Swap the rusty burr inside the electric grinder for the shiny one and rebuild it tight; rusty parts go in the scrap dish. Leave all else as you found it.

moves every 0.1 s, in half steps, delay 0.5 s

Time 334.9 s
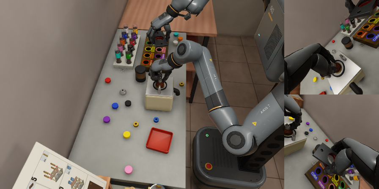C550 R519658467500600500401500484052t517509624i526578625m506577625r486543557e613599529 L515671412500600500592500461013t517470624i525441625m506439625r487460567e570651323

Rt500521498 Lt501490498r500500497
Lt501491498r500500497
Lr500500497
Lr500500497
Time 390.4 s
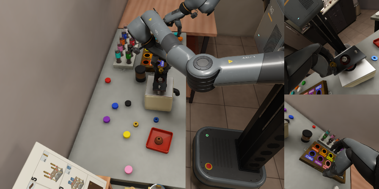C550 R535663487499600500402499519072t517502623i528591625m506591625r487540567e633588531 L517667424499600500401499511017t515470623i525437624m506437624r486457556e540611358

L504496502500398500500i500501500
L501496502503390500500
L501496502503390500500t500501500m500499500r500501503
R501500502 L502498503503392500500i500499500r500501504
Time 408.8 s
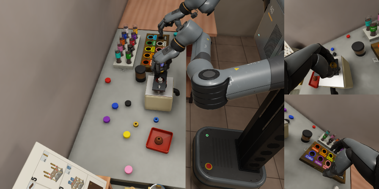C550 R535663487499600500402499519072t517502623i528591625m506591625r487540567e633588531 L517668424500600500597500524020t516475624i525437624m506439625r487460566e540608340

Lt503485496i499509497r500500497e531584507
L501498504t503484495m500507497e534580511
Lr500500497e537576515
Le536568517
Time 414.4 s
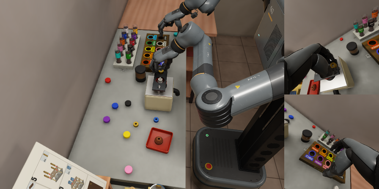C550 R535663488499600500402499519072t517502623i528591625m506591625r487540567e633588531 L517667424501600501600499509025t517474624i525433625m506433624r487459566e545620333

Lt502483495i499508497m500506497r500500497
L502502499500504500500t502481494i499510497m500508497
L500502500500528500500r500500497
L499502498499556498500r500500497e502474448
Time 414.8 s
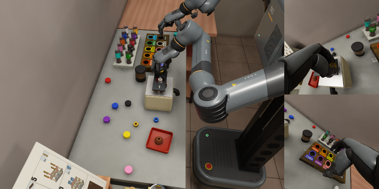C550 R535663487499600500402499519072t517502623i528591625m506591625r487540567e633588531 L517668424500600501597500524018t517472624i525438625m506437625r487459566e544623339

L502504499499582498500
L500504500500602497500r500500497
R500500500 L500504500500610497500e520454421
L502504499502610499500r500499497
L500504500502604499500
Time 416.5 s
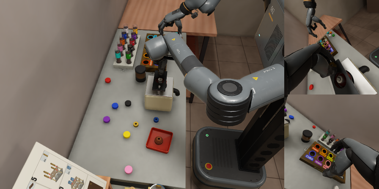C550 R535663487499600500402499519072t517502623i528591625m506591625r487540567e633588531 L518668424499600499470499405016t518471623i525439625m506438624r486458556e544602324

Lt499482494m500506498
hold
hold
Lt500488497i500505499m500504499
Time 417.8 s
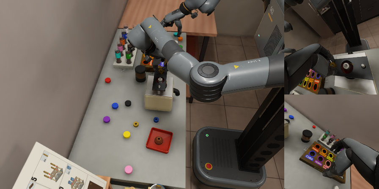C550 R535663487499600500402499519072t517502623i528591625m506591625r487540567e633588531 L518668424499600500407499464020t518474624i525438625m506437624r486458556e539607346

L500498500t500499500
L500488500t500498500
L500478500i500498500m500499500r500501502
L500474500t499499500r500501505
L502478499500494500500t499502500i500496500m500496500r500501505
L502486499500474500500r500501505e502488473
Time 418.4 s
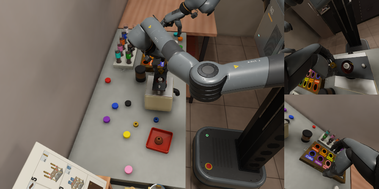C550 R535663487499600500402499519072t517502623i528591625m506591625r487540567e633588531 L518668424499600500407499464026t518476623i525434625m506434624r486458556e539607346

L499496498500448500500r500501505e506492452
L499502498500422500500t499501500r500501505
L502502499500404500500e521488413
R500498497 L502500499501398502500
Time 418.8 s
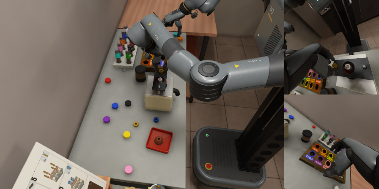C550 R535663487499600500402499519072t517502623i528591625m506591625r487540567e633588531 L518664424499600500407499464026t518475623i525432625m506433624r487458558e539606345

L502500499501404502500e524466430
R501500502 L501500502503422500500
L500498500503442500500
L493498488501460502500
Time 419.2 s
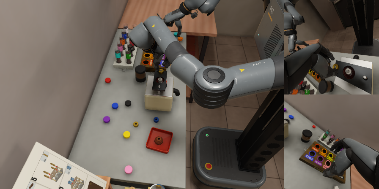C550 R535664487499600500402499519072t517502623i528591625m506591625r487540567e633588531 L518663424500600499426499433031t517477623i526429625m506430624r487460565e540604335

L483494475500472500500
L475494461500472500500
L467496452500466500500
R499498498 L467502447500464500500
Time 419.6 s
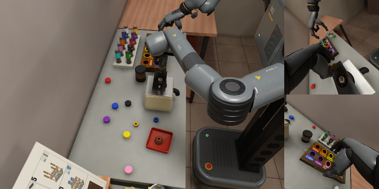C550 R535663487499600500402499519072t517502623i528591625m506591625r487540567e633588531 L518663424500600499485499401031t517477624i526429625m506430624r487460566e545598321

L467504447501464502500e524490466
L468510449500464500500
L468514449500464500500
L466522450500464500500
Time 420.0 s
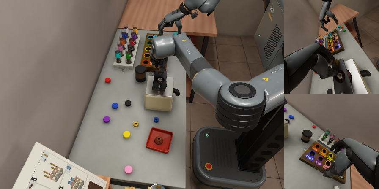C550 R535663487499600500402499519072t517502623i528591625m506591625r487540567e633588531 L514662419500600499511499401031t517477624i526429625m506430624r487460566e548595315

R501500502 L466530450500464500500
L466540450498464501500
L467548452498466501500
L466558450501464502500
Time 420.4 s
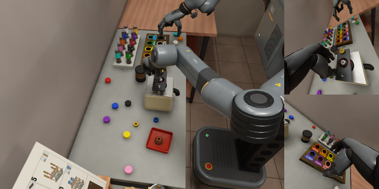C550 R535663487499600500402499519072t517502623i528591625m506591625r487540567e632588531 L507663408501600500538500408031t517477624i526429625m506430624r487460566e553594307

L466568450501464502500
R500500497 L468578449500464500500
L468586449500466500500e507548499
L472584454498468501500
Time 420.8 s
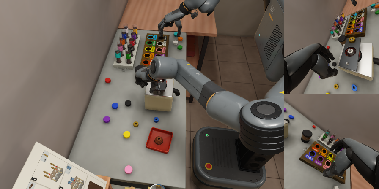C550 R535663487499600500402499519072t517502623i528591625m506591625r487540567e633588531 L500669397501600500562499421031t517477624i526429625m506430624r487460566e557597302

L475574461498470501500
L479554470501478502500
R501500502 L487536480501486502500
L494516492
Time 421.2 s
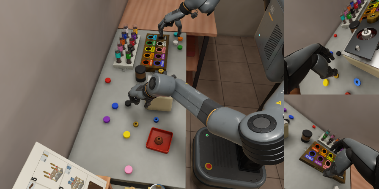C550 R535663487499600500402499519072t517502623i528591625m506591625r487540567e633588531 L492684386501600500580499441031t517477624i526429625m506430624r487460566e560606301

L499504498
hold
hold
L501512507
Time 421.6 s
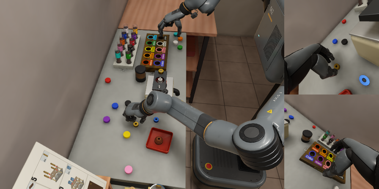C550 R535663487499600500402499519072t517502623i528591625m506591625r487540567e633588531 L487700377501600500591499459031t517477624i526429625m506430624r487460566e561616302

L500524513
L500528513
L499524506
L501514502
L500504497
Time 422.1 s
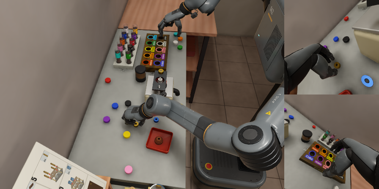C550 R535663487499600500402499519072t517502623i528591625m506591625r487540567e633588531 L486702376501600500592500461031t517477624i526429625m506430624r487460566e561618302

hold
R499500498 Lt500497500i500503500m500502500
Lt500495500i499505500m500504500
Lt500495500i499506500
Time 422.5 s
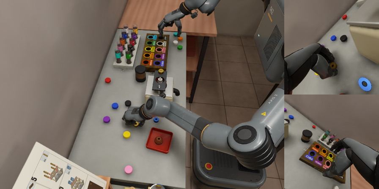C550 R535663487499600500402499519072t517502623i528591625m506591625r487540567e633588531 L486707378501600500592499461031t517477624i526429625m506430624r487460566e560622305

Lt500496500i499506500m500504500
Lt500496500i499506500m500504501
Lt500496500i499506500m500504501
Lt500501500i500501499m500505500
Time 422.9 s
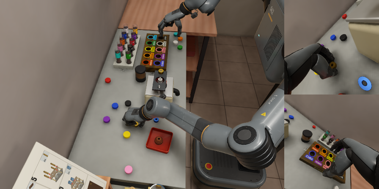C550 R535663487499600500402499519072t517502623i528591625m506591625r487540567e633588531 L486708378500600500592500461031t517477624i526429625m506430624r487460566e561622305

Li500500499
Lt501491498i499506498m500503498r500500499
Lt502482495i499510498m500505497r500500497
hold
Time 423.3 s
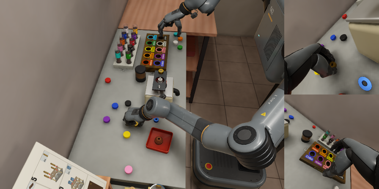C550 R535663487499600500402499519072t517502623i528591625m506591625r487540567e633589531 L486708378500600500592500461020t517472624i525435625m506435624r487460566e561622305

Lm500506498r500500497
R501500502 L501500502r500500497
Li499509497
Lt502484496i499510497r500500497
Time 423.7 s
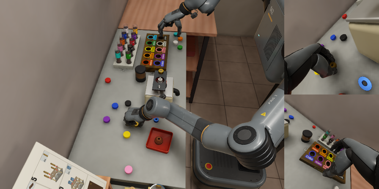C550 R535663487499600500402499519072t517502623i528591625m506591625r487540567e633589531 L486708378501600500592500461019t517473624i525437624m506438625r487460566e561622305

L500498500t502483495m500507497r500500497
L500484500
L501464502500496500500r500499498
L510442510500488500500t503482494i499511496r500499498e499468488
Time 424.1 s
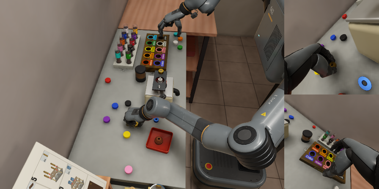C550 R535663487499600500402499519072t517502623i528591625m506591625r487540567e633588531 L486707378500600500592500461016t516471623i525438625m506438624r487460563e561622305

L523430520500478500500
L532420528498470501500t503481494m500508497r500499499
L537420532499466498500t503479493i499512496m500509496
L537418532500462500500r500498499
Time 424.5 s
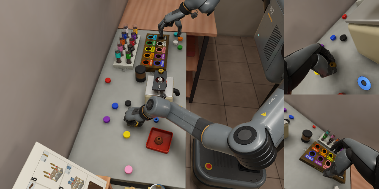C550 R535663487499600500402499519072t517502623i528591625m506591625r487540567e633588531 L486706378501600500592499461016t516470623i525438625m506438624r487460559e561622304

R499500498 L539418530500462500500
L540418532499462498500e476484521
L539422533499462498500
L539434533497462500500
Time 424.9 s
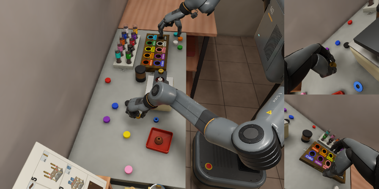C550 R535663487499600500402499519072t517502623i528591625m506591625r487540567e633588531 L490692382500600500597500475016t516470623i525438625m506438624r487459557e561616302

L539450533499462498500
L539470533500462500500
L539488533500464500500
L533498530499468498500e477518551
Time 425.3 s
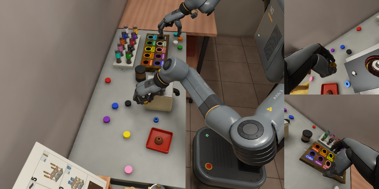C550 R535663487499600500402499519072t517502623i528591625m506591625r487540567e633588531 L499674388500600501600500503016t516470623i525438625m506438624r486457556e558614305

L527500525499474498500e479504544
L515500513498486501500e487496525
L505500504t503483495m500507498e495494506
Lt503486496i499510497m500505498e498496501
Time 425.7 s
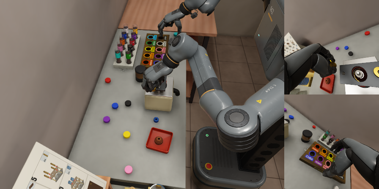C550 R535663487499600500402499519072t517502623i528591625m506591625r487540567e633588531 L507663395500600501595500532016t516470623i525438625m506438624r486457556e551615314

hold
L500500500
L501506504t502485496
L502514506e496494505
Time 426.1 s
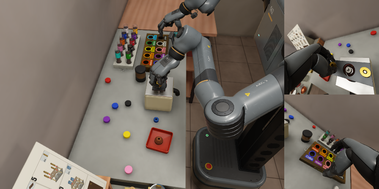C550 R535663487499600500402499519072t517502623i528591625m506591625r487540567e633588531 L513663401500600500587500549016t516470623i525438625m506438624r486457556e547617322

R501500502 L501516504e495488504
L501514502t502484496m500506498e496488501
L500512500t502483495i499511496e499496498
L500510500502500499500
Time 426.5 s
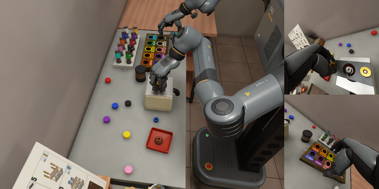C550 R535663487499600500402499519072t517502623i528591625m506591625r487540567e633588531 L513663400500600500587500549016t517470623i525438625m506438624r486457556e547617322

hold
Lt502481494i499512496m500507497
Lt502479493m500508497
hold
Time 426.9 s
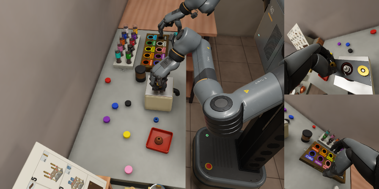C550 R535664487499600500402499519072t517502623i528591625m506591625r487540567e633588531 L513667401500600500587500549016t517470623i525438625m506438624r486457556e546615323

L501506502499502498500t503480493
L500506500499514498500t503480494
L500506500500528500500
L500506500500544500500
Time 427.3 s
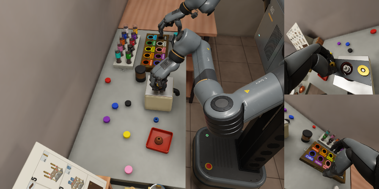C550 R535663487499600500402499519072t517502623i528591625m506591625r487540567e633588531 L513667401500600501587500549016t516470624i525438625m506438624r486457556e546615323

L500506500500558497500t503481494m500507497
L499506498500578497500e531462435
L500506500500596497500
L500506500502604499500t503481494i499511496m500506498
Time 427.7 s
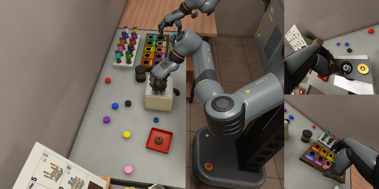C550 R535663487499600500402499519072t517502623i528591625m506591625r487540567e633588531 L513667401500600500590500543016t516470623i525439625m506438624r486457556e547615322

L500506500502606499500
L500506500502602499500e526450465
Re500496500 L502506499500596497500
R498500501 L502506499499586498500
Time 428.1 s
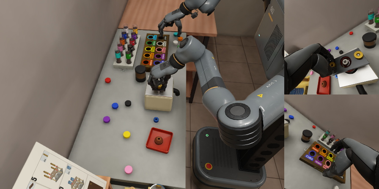C550 R535663487499600500402499519072t517502623i528591625m506591625r487540567e633588531 L513667401501600500600499495016t517471624i525439624m506438624r486457556e551609312

L500506500500578500500
L499506498502572499500
L500506497500572497500t502481494i499510497m500505499e478478527
L500506497499574498500
